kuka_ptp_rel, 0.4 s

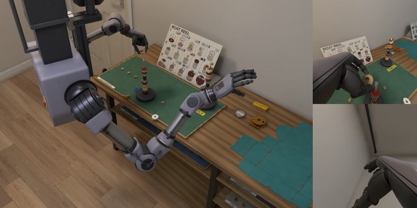R joints 26 14 111 138 30 -136, 684 -318 495, 92 -36 -18, 16 -9 98, 96, tips 15 -12 123, 26 105 124, 5 106 125, -16 106 122, -40 102 103. L joints 11 56 119 66 -72 44, 509 365 324, 1 -49 -87, -99 -12 5, 14, tips 16 -26 125, 22 -66 125, 5 -44 64, -12 -42 57, -28 -40 52. Torso joints 491. Base. Camera -134 -1170 1369, 32 68 -66, 90 -44 -1

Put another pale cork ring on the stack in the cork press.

L: PTP_REL {A1 0.83, A2 -3.78, A3 1.81, A4 -3.13, A5 -3.94, A6 1.10}
L: GRIP(0.5)
